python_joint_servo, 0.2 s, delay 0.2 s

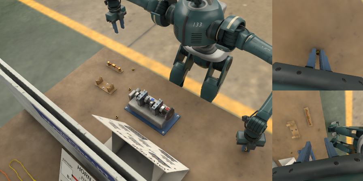R joints 141 70 -105 115 -60 112 -41, 328 -317 314, 0 0 -100, -100 0 0, 40. L joints 106 79 -124 83 -84 70 35, 417 536 15, 2 -1 -100, -53 85 -2, 12. Torso joints 331. Base. Camera 1056 628 1141, -41 -51 -76, -66 73 -14
right.servo_j([2.455, 1.216, -1.833, 2.003, -1.042, 1.951, -0.722])
right.gripper.move(0.040)
left.servo_j([1.842, 1.377, -2.167, 1.450, -1.469, 1.229, 0.603])
left.gripper.move(0.012)
torso.move(0.331)
base.move(0.000, 0.000, 0.000)

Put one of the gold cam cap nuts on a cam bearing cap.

left.servo_j([1.927, 1.393, -2.098, 1.508, -1.490, 1.383, 0.671])
left.gripper.move(0.000)
